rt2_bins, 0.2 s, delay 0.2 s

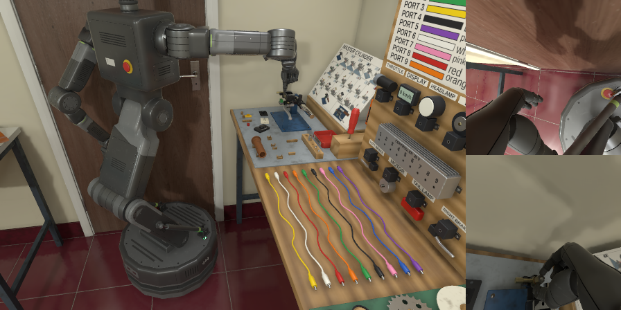R 584 -333 957, 0 -1 -100, 95 30 0, 8, tips 15 30 124, 15 63 125, 6 44 74, -10 41 66, -21 40 59. L -70 257 531, -11 -55 -83, 5 -84 54, 96, tips 15 12 123, 21 -106 124, 4 -106 125, -13 -107 122, -28 -104 102. Base. Camera -740 -973 1484, 68 50 -54, 59 -81 0

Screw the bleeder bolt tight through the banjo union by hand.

0 128 128 128 128 128 128 255 128 130 128 128 127 128 128 128 128 128 128 128 128 128 128 128 128 128 128 128 128 0 128 128 128 128 128 128 128 128 128 128 128 128 128 128 128 128 128 128
